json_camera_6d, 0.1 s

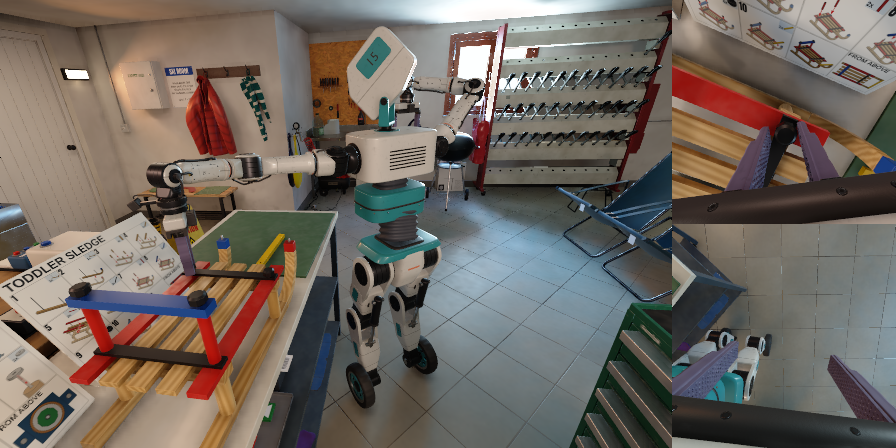R 352 -443 1561, 4 92 40, 89 -22 41, 128. L -404 119 846, 4 92 40, -38 -35 85, 39. Base. Camera 602, -4 -92 -40
{"right": {"position": [0.352, -0.443, 1.561], "rotation": [-0.461, -0.338, 0.821, 0.886, -0.219, 0.408], "gripper": 0.128}, "left": {"position": [-0.404, 0.119, 0.846], "rotation": [-0.922, 0.189, -0.338, -0.385, -0.354, 0.852], "gripper": 0.039}, "base": [0.000, 0.000, 0.000]}

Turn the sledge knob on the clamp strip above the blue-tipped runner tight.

{"right": {"position": [0.352, -0.443, 1.561], "rotation": [-0.461, -0.338, 0.821, 0.886, -0.219, 0.408], "gripper": 0.128}, "left": {"position": [-0.404, 0.118, 0.846], "rotation": [-0.640, 0.330, -0.694, -0.767, -0.226, 0.600], "gripper": 0.039}, "base": [0.000, 0.000, 0.000]}
